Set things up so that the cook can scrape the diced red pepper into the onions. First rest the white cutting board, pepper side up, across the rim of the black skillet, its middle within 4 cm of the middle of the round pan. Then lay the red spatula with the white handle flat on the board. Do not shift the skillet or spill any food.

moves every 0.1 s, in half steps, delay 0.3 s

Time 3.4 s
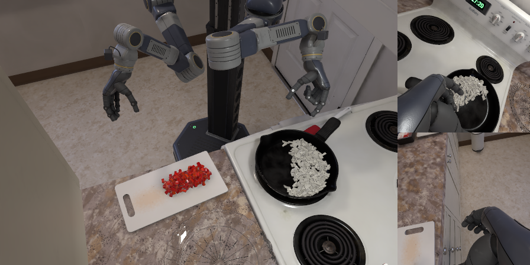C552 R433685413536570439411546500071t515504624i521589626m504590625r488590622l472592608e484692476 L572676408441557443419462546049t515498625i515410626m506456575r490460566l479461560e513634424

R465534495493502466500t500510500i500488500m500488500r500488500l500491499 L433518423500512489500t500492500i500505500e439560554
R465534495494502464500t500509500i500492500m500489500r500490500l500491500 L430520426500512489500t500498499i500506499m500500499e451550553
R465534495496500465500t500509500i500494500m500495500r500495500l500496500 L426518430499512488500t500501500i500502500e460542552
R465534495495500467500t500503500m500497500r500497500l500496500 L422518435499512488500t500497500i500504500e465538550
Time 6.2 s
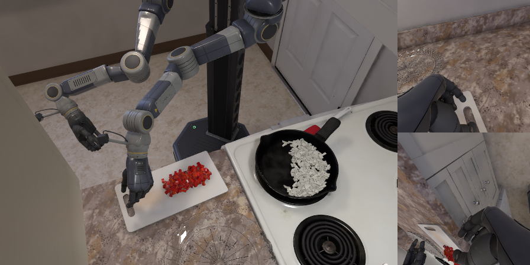C552 R401715406572486432505599484022t515528625i521565626m504565625r488566622l472568609e437683467 L437712353458589481459500591025t515481624i515426625m506456575r490459566l479461560e481673460

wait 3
R503498503
hold
hold
R494498499499500488500 L503520503
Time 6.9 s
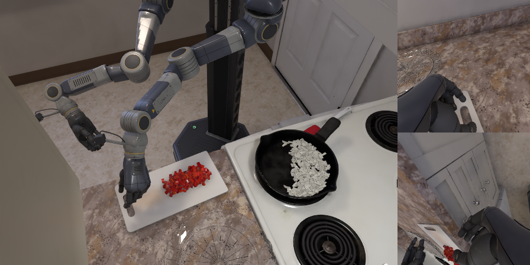C552 R401715406572486432504599484022t515528625i521565626m504565625r488566622l472568609e437683467 L436712353459589481459500591025t515481624i515426625m506456575r490459566l479461560e482673458

R486500496496500479500 L505540504
R488536488495500481500 L504550506
R498572479497500488500 L505548504
R504570480 L503540503
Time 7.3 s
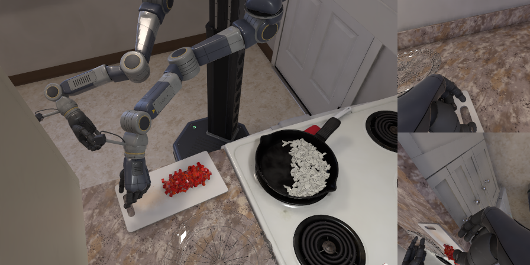C552 R401715406572483432508598484022t515528625i521565626m504565625r488566622l472568609e436683468 L437714354459589481459500591025t515481624i515426625m506456575r490459566l479461560e482674459

R507550484501502498500 L503528503e503506499
R506526492 L498514510500504500500
L490504518500510500500
L483502528500516500500
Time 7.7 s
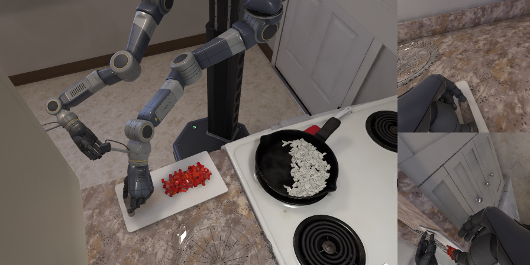C552 R399725402570474433519597481022t515528625i521565626m504565625r488566622l472568609e426687473 L437724354459589481459500591025t515481624i515426625m506456575r490459566l479461560e484679459

L478502536500520500500
L471502546500526500500t499502500
L467502551500532500500t499503500
L464502552500534500500
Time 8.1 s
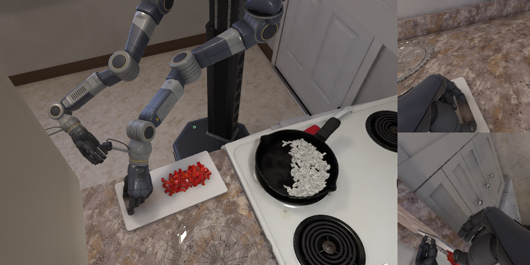C552 R400729401569474432519597482022t515528625i521565626m504565625r488566622l472568609e425688474 L435726357457589484466500594023t516479624i515426625m506456575r490459566l479461560e483679462

R502500501 L464502552500534500500
L468500549500536500500t498504501
L470500544500536500500i500501500e493488512
L472500538500536500500e494486504
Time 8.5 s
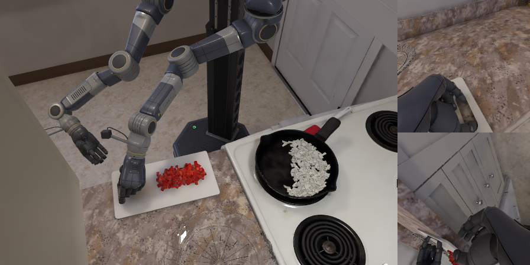C552 R400729401569474432519597482022t515528625i521565626m504565625r488566622l472568609e425688474 L428726368455589494488500599023t516479624i515425625m506456575r490459566l479461560e480679469

L474500534500536500500t498502500e498490499
L477502532500536500500
L479502528499536497500t496501499
L483500523498536495500i501499500
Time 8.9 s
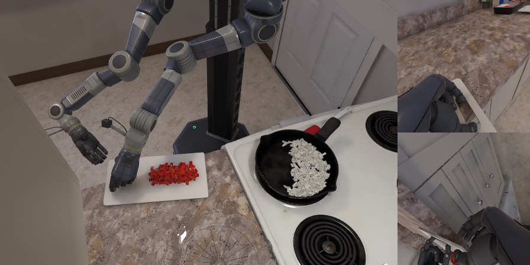C552 R400729401569474432519597482022t515528625i521565626m504565625r488566622l472568609e425688474 L421726378455589506514500599025t517482625i515426625m506456575r490459566l479461560e479677473

L485500520496536494500t495500499
L486500516495534491500
L489500515490530487500
L490500513488528484500t495500500
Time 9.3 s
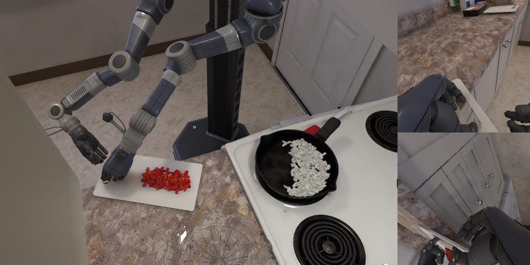C552 R400729401569474432519597482022t515528625i521565626m504565625r488566622l472568609e425688474 L416726385460590517540500592025t517482624i515427625m506457574r490459566l479461560e479676470

L491500511486526483500t498497500i500502500m500500499
L492500508484524482500t500493499i501507499m500500497r500500497l500500498
L492500508482524481500t500492499l501500497
L495500507480524480500t499495500i500504500m500500497r500500497
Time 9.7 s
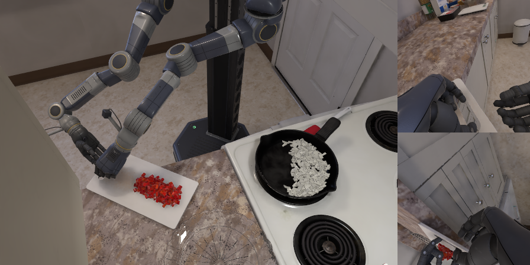C552 R400729401569474432519597482022t515528625i521565626m504565625r488566622l472568609e425688474 L414726388474595519560501580025t516482624i515426625m506456574r490459566l479461560e480675467

L495500507479524482500t498500500i500499500m500500497r500500497l501500497e499494497
L497502507480522485500t498503501i500497501m500500497
L498502505482522486500r499499499l500499499
L498502504484518486500t496504501i500496501m500500501
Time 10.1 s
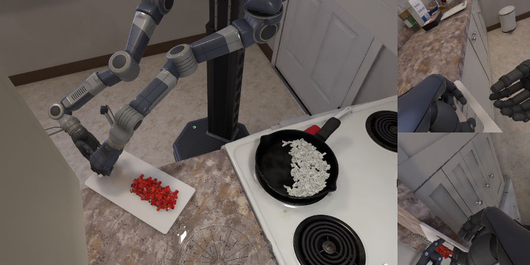C552 R400729400569474432519597482022t515528625i521565626m504565625r488566622l472568609e425688474 L412726389491599508574501567015t517474623i515432624m506457571r490460563l479461557e480675465

L499504502487514490500t494505500i500495501r500500501l500500501
L501504503490512493500m500500502r500500502l500500502
L501502503493508495500m500500502
L501488503i500495501m500500502r500500502
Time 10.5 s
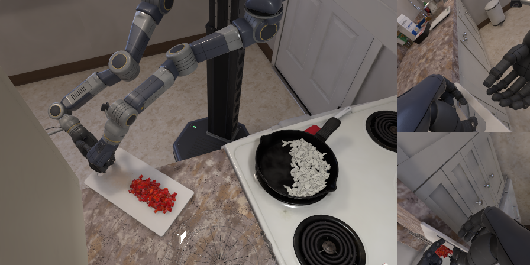C552 R400729401569474432519597482022t515528625i521565626m504565625r488566622l472568609e425688474 L412725389502600495583501555015t521474624i515432624m506457569r490459561l479460555e480675466

L501470503500502500500
L502448501m500500502l500501501
L502436501t499503501i500498500m500500502r500500502l500500502
L502442501m500500502
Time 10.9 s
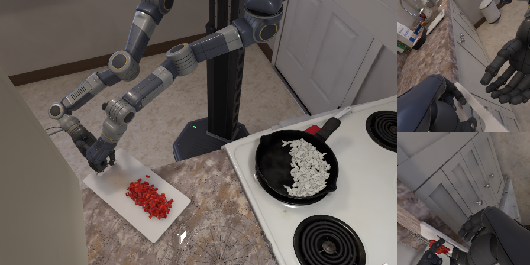C552 R400729401569474432519597482022t515528625i521565626m504565625r488566622l472568609e425688474 L412724389506599489586500551018t518476624i515430625m506457571r490459563l479460557e480675467

L502458501t500501500l501500501
L502478501
hold
hold
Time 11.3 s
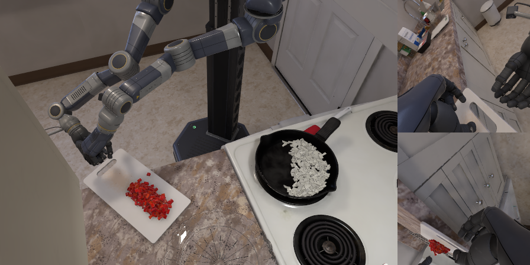C552 R400729401569474432519597482022t515528625i521565626m504565625r488566622l472568609e425688474 L412713389506599489587500550024t515481625i515426625m506457573r490459565l478460559e478670467

hold
Lt500501500i500498500
Lt500508501i500491501
Lt500519502i500481501
Lt500525500i500477500
Lt501523497i501479497
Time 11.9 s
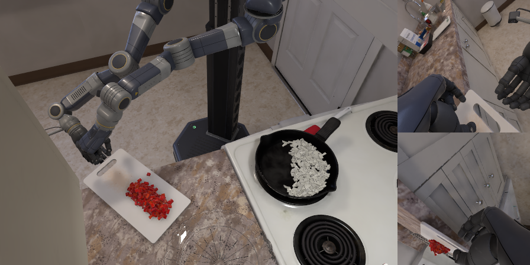C552 R400729400569474432519597482022t515528625i521565626m504565625r488566622l472568609e425688474 L412710389506599490587500550024t515481624i515425625m506457574r490459566l479461559e478669467

hold
Li500494498
hold
hold
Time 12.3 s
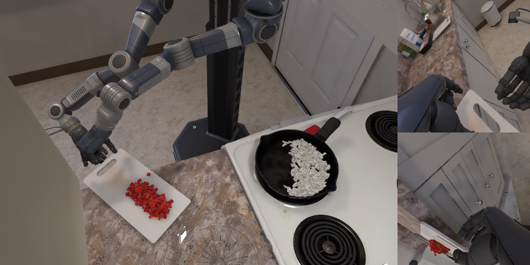C552 R400729400569474432519597482022t515528625i521565626m504565625r488566622l472568609e425688474 L412710389506599490587500550062t515506625i515400625m506457574r490459566l479461559e478669467

hold
R504500500 L506498501t500498501i500502501
R517500496500496500500 L523496493498498504500t500485502i500516502e496498514
R533500490500494500500 L546492485494494508500t500483499i500518498
R542500479 L572488475491490516500i500513496
